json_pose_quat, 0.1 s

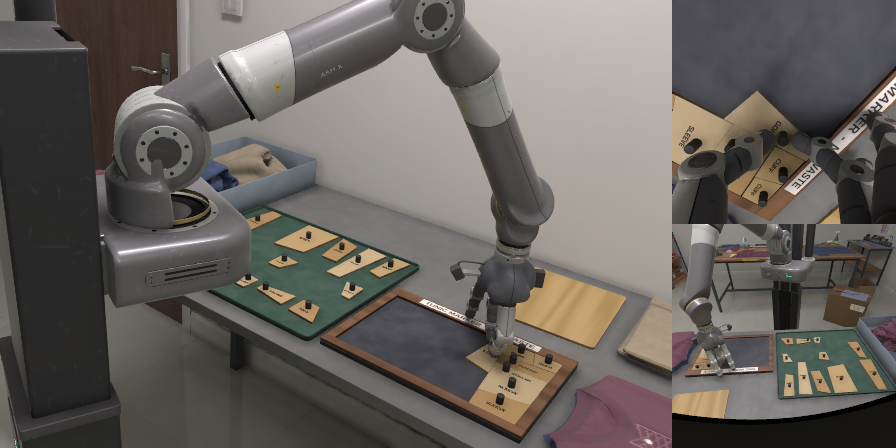R 642 -112 39, 1 1 -100, 55 84 1, 17, tips 0 -22 175, 30 99 175, 0 19 178, -30 97 176. Base. Camera -195 -849 713, 49 77 -40, 86 -51 8
{"arm": {"position": [0.642, -0.112, 0.039], "rotation": [0.004, 0.287, 0.958, 0.007], "gripper": 0.017, "thumb": [0.000, -0.022, 0.175], "index": [0.030, 0.099, 0.175], "middle": [0.000, 0.019, 0.178], "ring": [-0.030, 0.097, 0.176]}, "base": [0.000, 0.000, 0.000]}

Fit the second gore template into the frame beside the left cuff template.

{"arm": {"position": [0.642, -0.112, 0.040], "gripper": 0.019, "thumb": [0.000, -0.023, 0.175], "middle": [0.000, 0.018, 0.178], "ring": [-0.030, 0.098, 0.176]}}
